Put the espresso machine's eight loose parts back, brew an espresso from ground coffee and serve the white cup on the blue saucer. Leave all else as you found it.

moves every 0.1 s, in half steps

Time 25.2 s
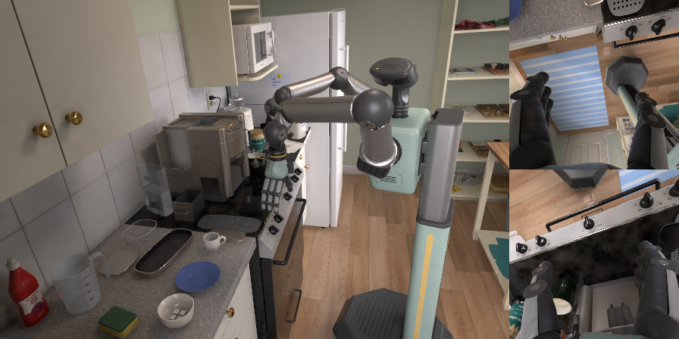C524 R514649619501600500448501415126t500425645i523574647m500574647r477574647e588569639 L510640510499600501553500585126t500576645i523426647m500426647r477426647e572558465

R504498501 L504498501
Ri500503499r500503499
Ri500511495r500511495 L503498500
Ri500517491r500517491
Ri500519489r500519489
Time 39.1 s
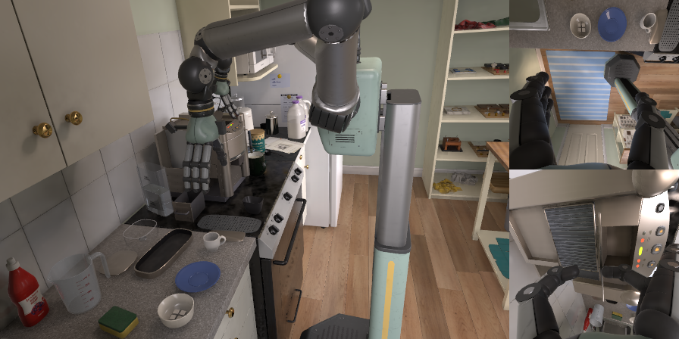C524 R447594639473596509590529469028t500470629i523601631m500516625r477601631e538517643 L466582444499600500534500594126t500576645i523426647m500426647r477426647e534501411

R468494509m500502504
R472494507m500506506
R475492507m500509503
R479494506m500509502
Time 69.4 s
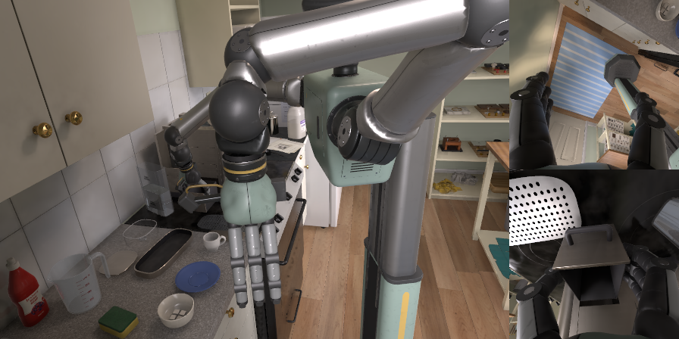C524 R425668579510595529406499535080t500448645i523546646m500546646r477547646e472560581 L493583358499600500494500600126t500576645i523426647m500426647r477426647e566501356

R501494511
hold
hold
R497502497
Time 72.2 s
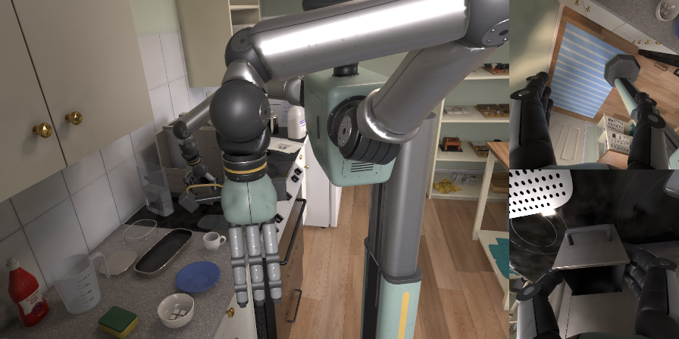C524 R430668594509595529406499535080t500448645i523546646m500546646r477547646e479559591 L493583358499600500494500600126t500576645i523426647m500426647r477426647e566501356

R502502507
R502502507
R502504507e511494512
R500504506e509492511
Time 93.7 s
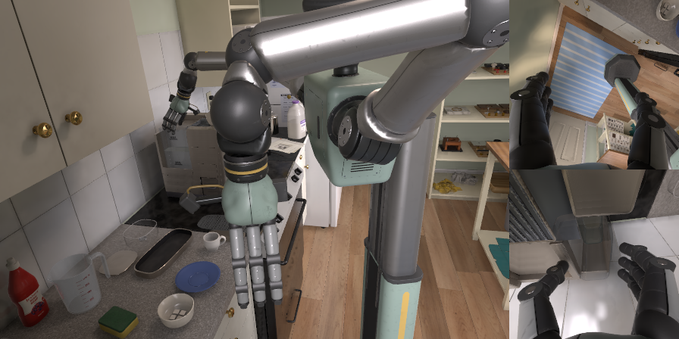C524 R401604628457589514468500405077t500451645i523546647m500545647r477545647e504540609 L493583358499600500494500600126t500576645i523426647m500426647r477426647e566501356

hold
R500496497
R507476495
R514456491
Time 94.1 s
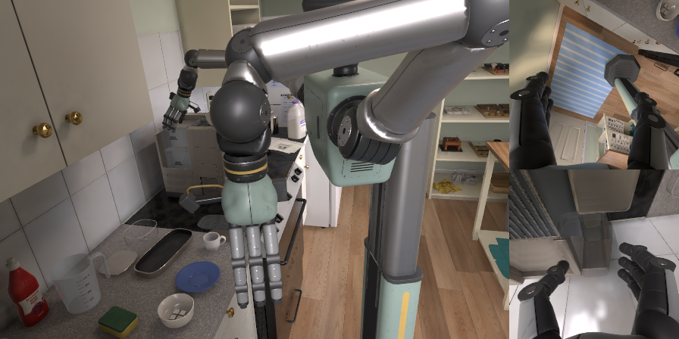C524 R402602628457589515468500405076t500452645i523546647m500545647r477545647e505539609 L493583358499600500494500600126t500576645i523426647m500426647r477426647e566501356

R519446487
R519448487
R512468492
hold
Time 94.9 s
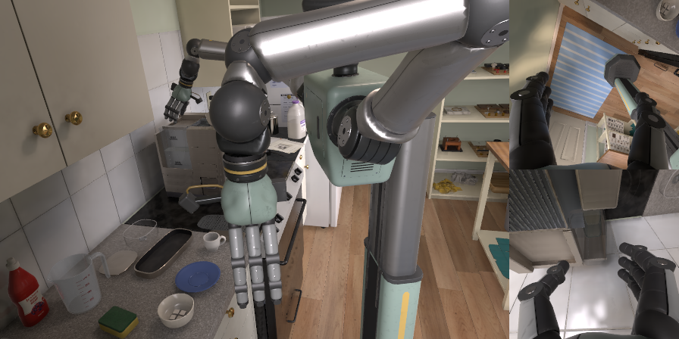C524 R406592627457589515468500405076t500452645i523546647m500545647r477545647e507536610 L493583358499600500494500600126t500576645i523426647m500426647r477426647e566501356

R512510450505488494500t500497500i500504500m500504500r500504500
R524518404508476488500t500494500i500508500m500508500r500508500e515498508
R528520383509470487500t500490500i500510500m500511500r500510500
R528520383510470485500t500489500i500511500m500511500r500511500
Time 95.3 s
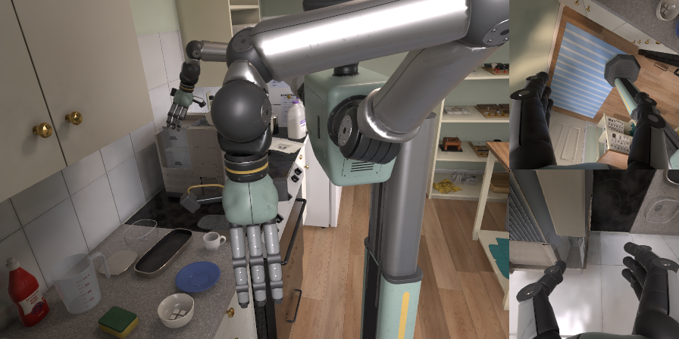C524 R411595611461591513482506402088t500447645i523552647m500552647r477552647e508536610 L493583358499600500494500600126t500576645i523426647m500426647r477426647e566501356

R525526384509468484500t500488500i500511500m500511500r500511500
R521528388508468485500t500488500i500511500m500511500r500512500e491492492
R521530388506470487500t500487499i500511499m500511499r500511499e487488488
R521532388505470486500t500491500i500510499m500511499r500511499e482488484
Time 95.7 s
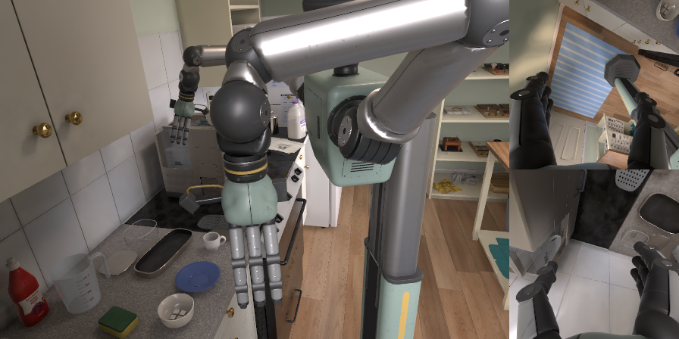C524 R418601583469594511509514401119t500431645i523568647m500568647r477568647e504533606 L493583358499600500494500600126t500576645i523426647m500426647r477426647e566501356

R520534390505468486500t500495501i500508500r500507500
R517538387505468486500t500495500i500504500m500504500e471482472
R513540389505470488500e469474465
R512544390503468487500e465482461
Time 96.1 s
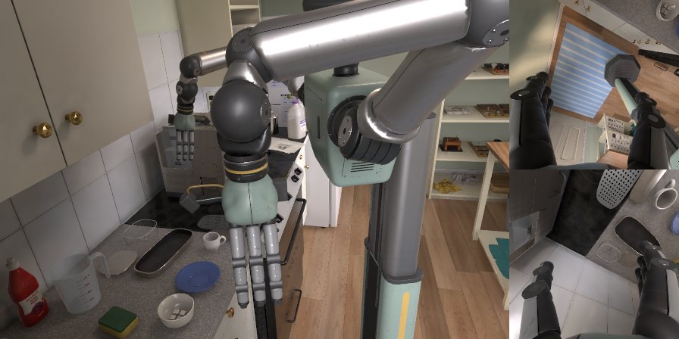C524 R422609560476597509533517407126t500425645i523574647m500574646r477574647e495528598 L493583358499600500494500600126t500576645i523426647m500426647r477426647e566501356

R507550392503468487500e459494459
R502554395503468487500
R496560398502468489500
R490566403502468489500
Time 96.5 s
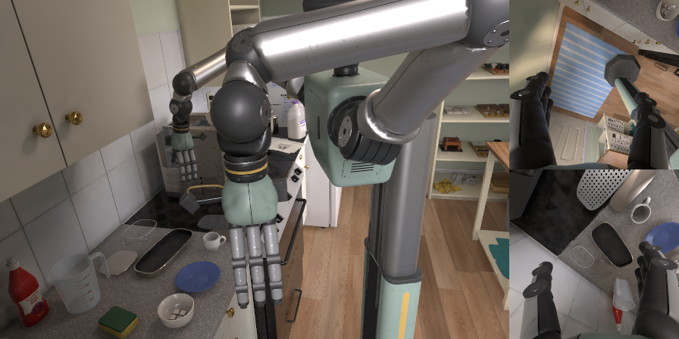C524 R423622537483598506556515419126t500424645i523574647m500574646r477574647e482528584 L493583358499600500494500600126t500576645i523426647m500426647r477426647e566501356

R483574410501468487500
R478580416499468489500
R468586424501468490500
R459592435501468490500
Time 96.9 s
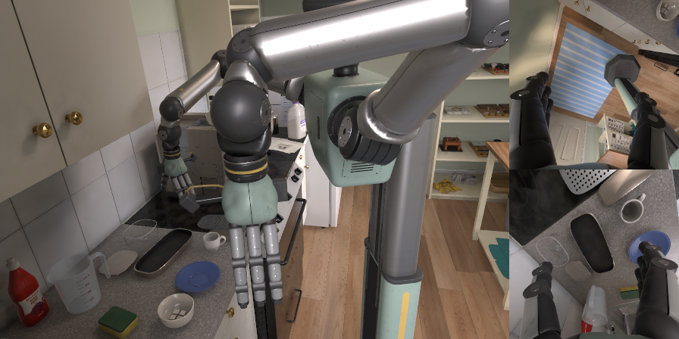C524 R419637522490599504573510433126t500424645i523574647m500574646r477574647e469536567 L493583358499600500494500600126t500576645i523426647m500426647r477426647e566501356

R451594449498468490500
R447596464498468490500
R448584478498472493500
R452572487498476496500e485560466
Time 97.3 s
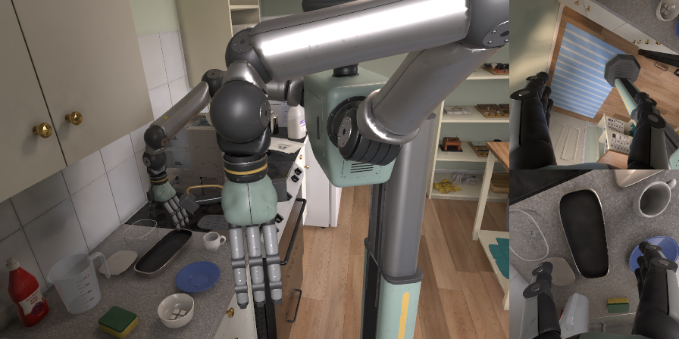C524 R408658513498600501589502454126t500424645i523574647m500574646r477574647e461550551 L493583358499600500494500600126t500576645i523426647m500426647r477426647e566501356

R460556494498482496500e490554478
R469544496500486497500e493540481
R481526497500492500500
hold
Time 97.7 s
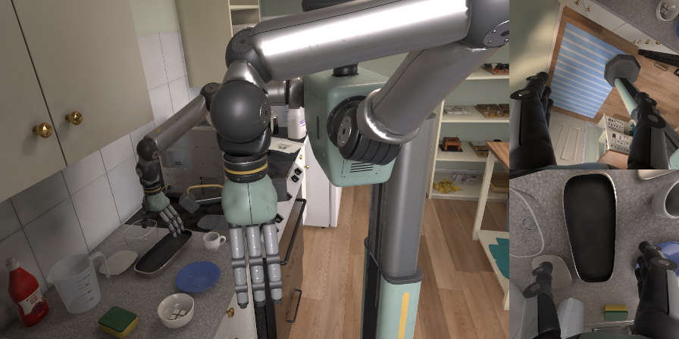C524 R403665512500600500592500462126t500424645i523574647m500574646r477574647e460560543 L493583358499600500494500600126t500576645i523426647m500426647r477426647e567501356

hold
hold
hold
hold
R496506499
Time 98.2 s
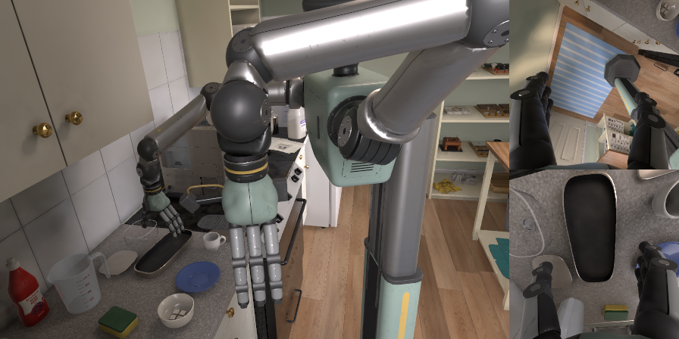C524 R403665512499600500592501461126t500424645i523574647m500574646r477574647e460559544 L493583358499600500494500600126t500576645i523426647m500426647r477426647e566501356

R494508500
R496506499
hold
hold
hold
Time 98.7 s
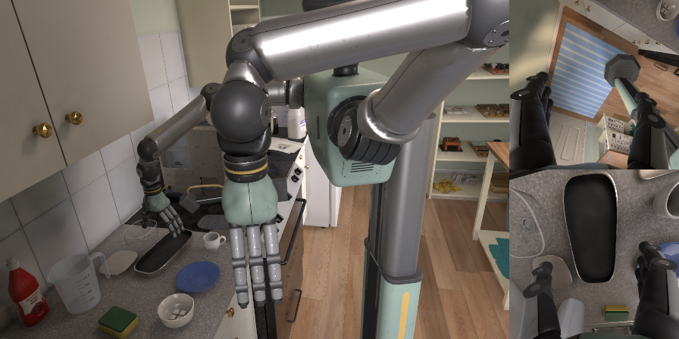C524 R403665512499600500592501461126t500424645i523574647m500574646r477574647e460560544 L493583358499600500494500600126t500576645i523426647m500426647r477426647e566501356

R494534500501500499500
R493564502
R496574502e501554499
R496564502e503546503
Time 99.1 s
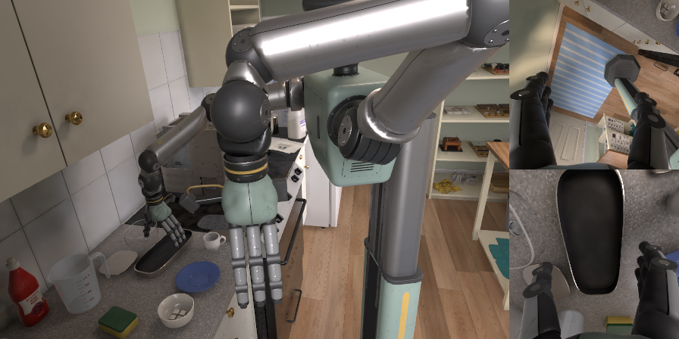C524 R402677513500600500592500461126t500424645i523574647m500574646r477574647e460568540 L493583357499600500494500600126t500576645i523426647m500426647r477426647e566501356

R497558500e503536500
R497548497500500500500e501530499
R496540499
R496534496
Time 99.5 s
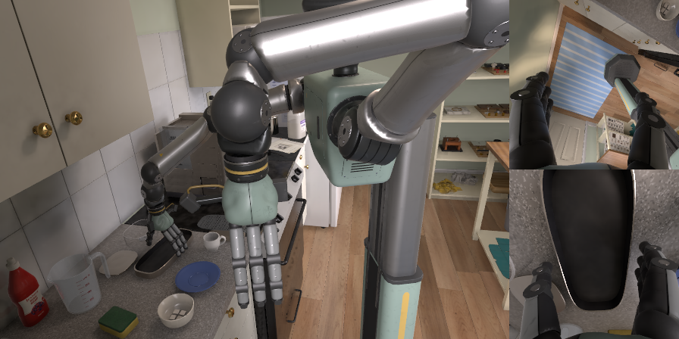C524 R402686513500600500592500461126t500424645i523574647m500574646r477574647e461577537 L493583358499600500494500600126t500576645i523426647m500426647r477426647e566501356

R496530499
R496526499
R497518497
hold
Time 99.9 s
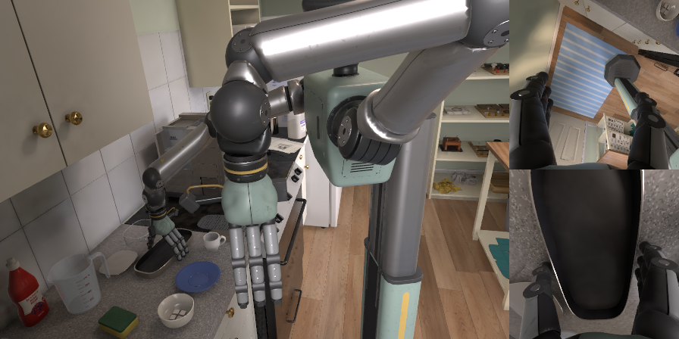C524 R402690513500600500592500461126t500424645i523574647m500574646r477574647e461580534 L493583358499600500494500600126t500576645i523426647m500426647r477426647e566501356

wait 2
Rt500503500i500497500m500496500r500497500
Rt500507500i500493500m500493500r500493500
Rt500510500i500491500m500490500r500491500
Rt500510500i500490500m500490500r500490500
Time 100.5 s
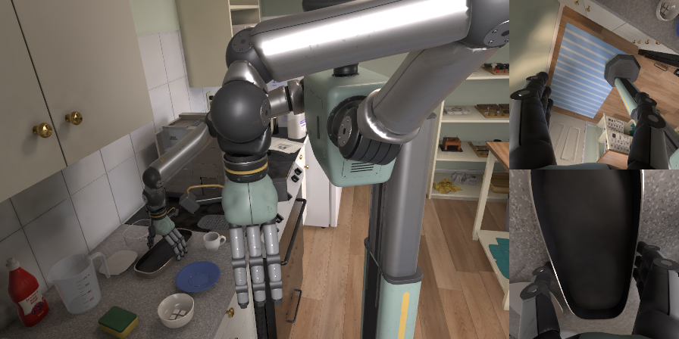C524 R402690513500600500592500461118t500431646i523566647m500567647r477567647e461580535 L493583358499600500494500600126t500576645i523426647m500426647r477426647e566501356

Rt500509500i500490500m500490500r500490500
Rt500501500i500498500m500501500r500494500
Rt500505503m500498501r500500501
Rt500514504i500496501m500494501r500497501
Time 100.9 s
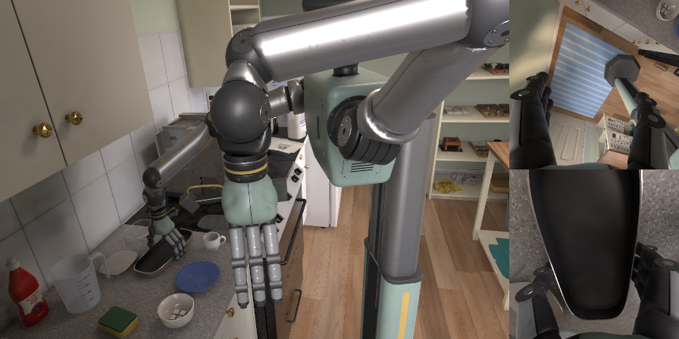C524 R402690513500600500592500461113t500432645i523562647m500563647r477562647e461580535 L493583358499600500494500600126t500576645i523426647m500426647r477426647e566501356

Rt500522504i500491502m500489502r500492502
Rr500491502
Rt500521502i500487502m500486502r500488502
Rr500488501
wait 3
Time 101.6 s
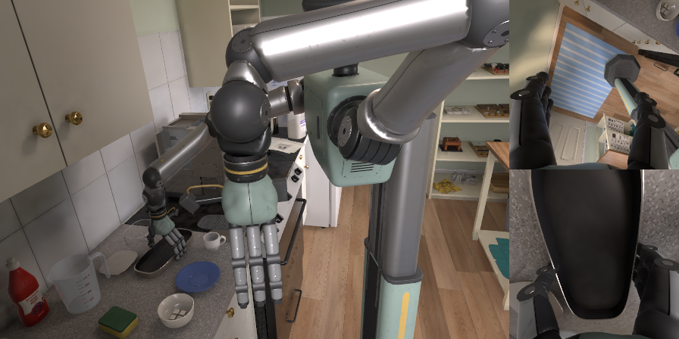C524 R402690513500600500592500461109t500435646i523562647m500562647r477562647e461580535 L493583358499600500494500600126t500576645i523426647m500426647r477426647e566501356

R496480499
R499456501501504499500
R508448515500522500500
R525454530500538500500
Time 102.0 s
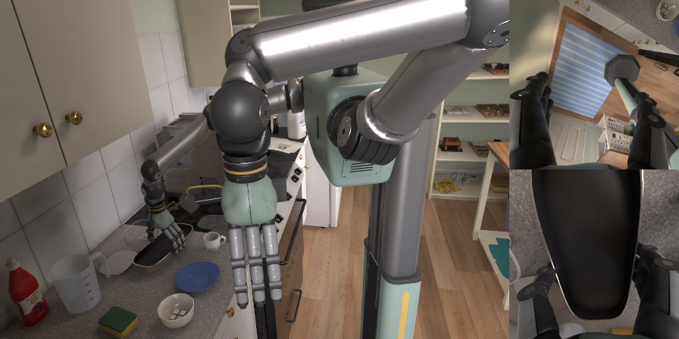C524 R403683514500600500589500455109t500435646i523562647m500562647r477562647e460574541 L493583357499600500494500600126t500576645i523426647m500426647r477426647e566501356

R532460542500546500500
R537468546499548499500
R540476549499548499500
R541478547500546500500
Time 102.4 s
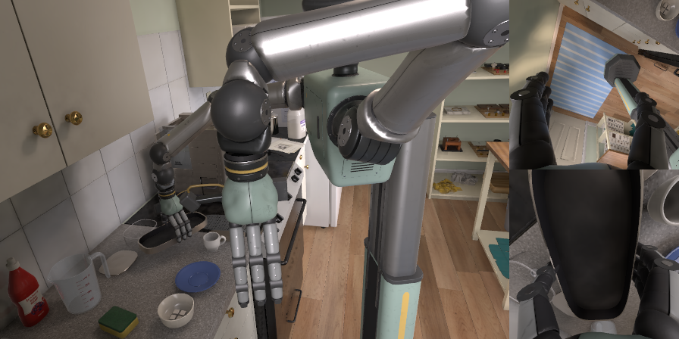C524 R412675525500600500568500426109t500435646i523562647m500562647r477562647e463569561 L493583358499600500494500600126t500576645i523426647m500426647r477426647e566501356

R541480547500546500500
R541480550499548499500
R543482551500548497500
R541484550501546499500
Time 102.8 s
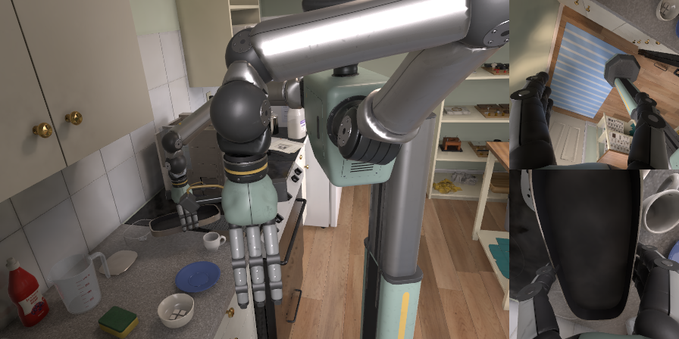C524 R422670536500600500537500407109t500435646i523562647m500562647r477562647e470567577 L493583358499600500494500600126t500576645i523426647m500426647r477426647e566501356

R541484550500546500500
R543484551499546499500
R543484551499548499500
R543486548500546500500
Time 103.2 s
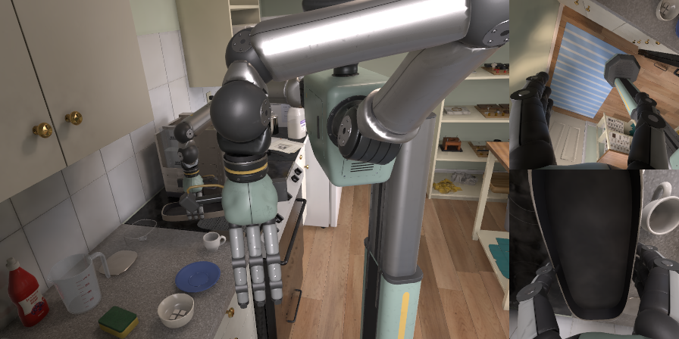C524 R431666548500600500503500400109t500435646i523562647m500562647r477562647e479566591 L493583358499600500494500600126t500576645i523426647m500426647r477426647e566501356

R541486547501546499500
R538488544501542499500
R532488539500536500500e547488547
R526492531500530500500
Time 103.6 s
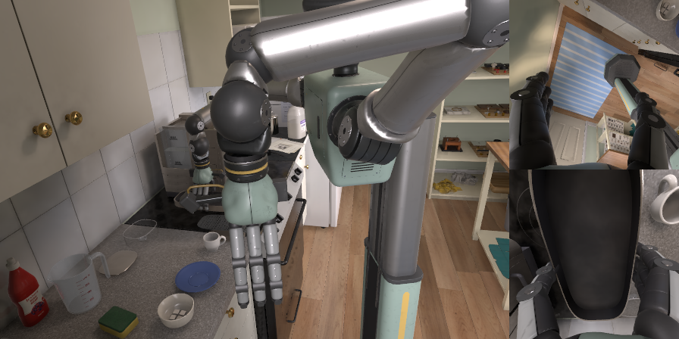C524 R440663558500600500471500404109t500435646i523562647m500562647r477562647e489565601 L493583358499600500494500600126t500576645i523426647m500426647r477426647e566501356

R514494515499518499500
R503498503
hold
hold
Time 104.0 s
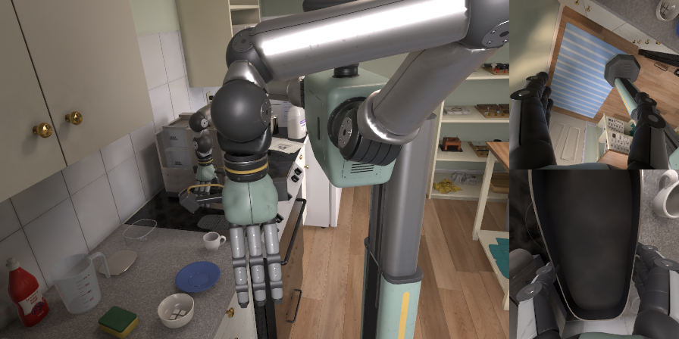C524 R442663560500600500464500407109t500435646i523562647m500562647r477562647e491564603 L493583358499600500494500600126t500576645i523426647m500426647r477426647e566502356

hold
hold
hold
R500498497
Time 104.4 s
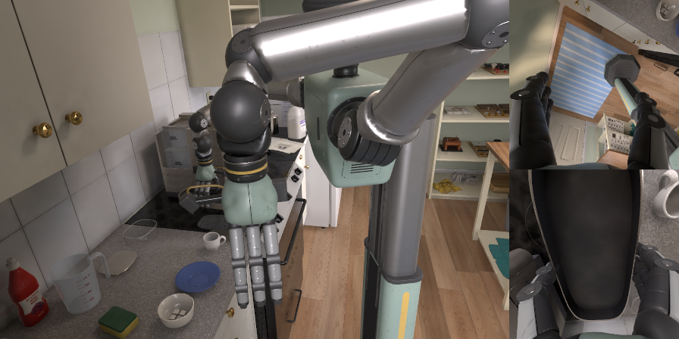C524 R442663560500600500464500407109t500435646i523562647m500562647r477562647e491564603 L493583358499600500494500600126t500576645i523426647m500426647r477426647e566502356

hold
R497500497
hold
hold
B496500500
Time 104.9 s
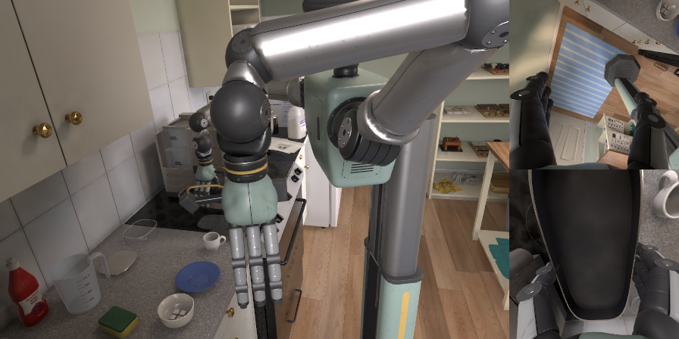C524 R442662560500600500464500407109t500435646i523562647m500562647r477562647e491564603 L493583358499600500494500600126t500576645i523426647m500426647r477426647e566502356

B484499500
B469498501
R510496501501500501500 B456498502
B448499503
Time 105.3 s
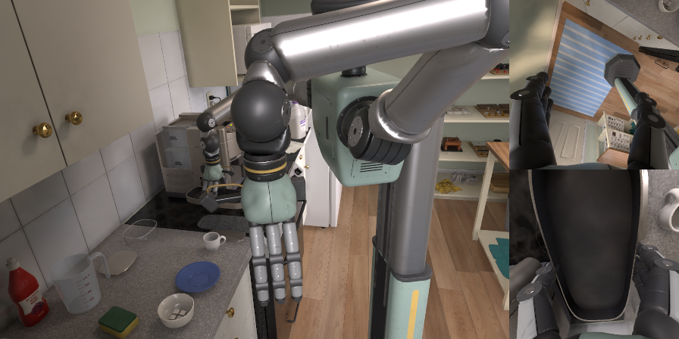C524 R453663562501600500464500407109t500435646i523562647m500562647r477562647e504564605 L503583359500600500494500600126t500576645i523426647m500426647r477426647e580502358

R511494496 B449499503
B455498501
B467498500
B483499500
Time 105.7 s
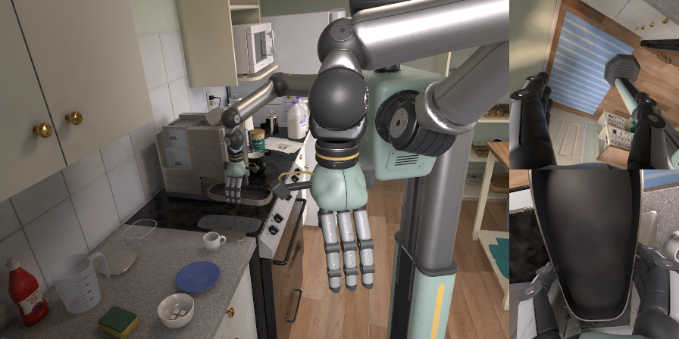C524 R472662564500600500464500407109t500435646i523562647m500562647r477562647e522564606 L524582361499600500493500600126t500576645i523426647m500426647r477426647e600502359

hold
hold
hold
hold
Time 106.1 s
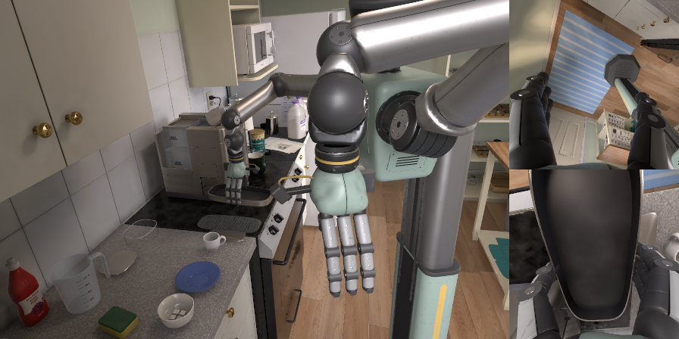C524 R473663563500600500465500407109t500435646i523562647m500562647r477562647e522564606 L524583360500600500493500600126t500576645i523426647m500426647r477426647e601502359

Rt500520502m500487501r500487502
hold
hold
hold
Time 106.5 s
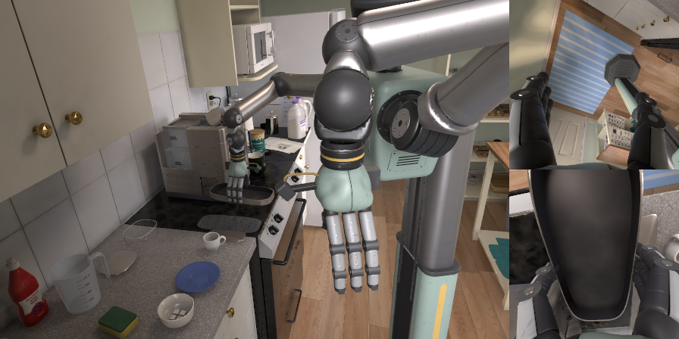C524 R474662563500600500464500407109t500435645i523562647m500562647r477562647e523564606 L526583361499600500493500600126t500576645i523426647m500426647r477426647e602502359

hold
R524504506500520500500 L500504497
R554504518500540500500
R564504527500546500500 L511500496
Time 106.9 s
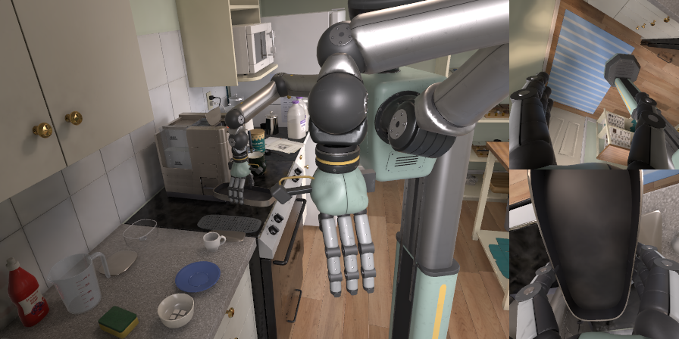C524 R478664565501600500451501413109t500435645i523562647m500562647r477562647e527565610 L525584361500600500493500600126t500576645i523426647m500426647r477426647e602503359

R557504532499546501500
R548506540500546500500
R537508546500546500500
R529508549500546500500
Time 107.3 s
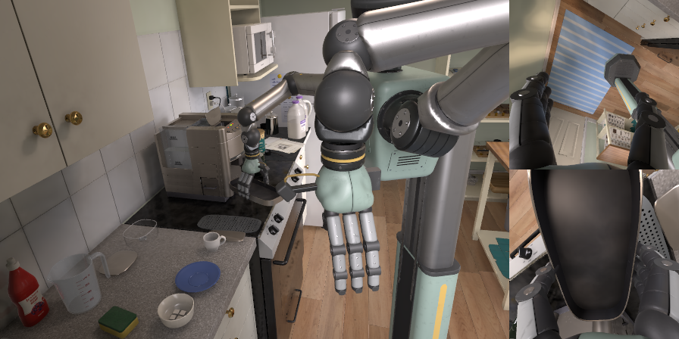C524 R489665574500600500424500435109t500435645i523562647m500562647r477562647e538566617 L526583361499600500493500600126t500576645i523426647m500426647r477426647e602503359

R526508552500546500500
R523506555500546500500
R519506557500546500500
R518506558500546500500
